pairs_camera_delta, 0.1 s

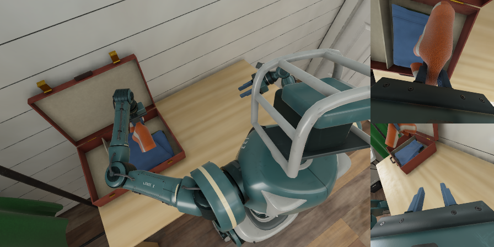R 292 -163 989, -76 39 52, 1 -79 61, 40. L -223 6 931, 9 54 84, 87 -45 19, 23. Base. Camera 1006, -9 -54 -84

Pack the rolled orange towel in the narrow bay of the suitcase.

R: position x=+0 y=+0 z=+0 | L: position x=+0 y=+0 z=+0 rotation rx=+0.0 ry=-0.1 rz=-0.2 grip=-2 | base forward=+0 left=+35 turn_left=+0.0
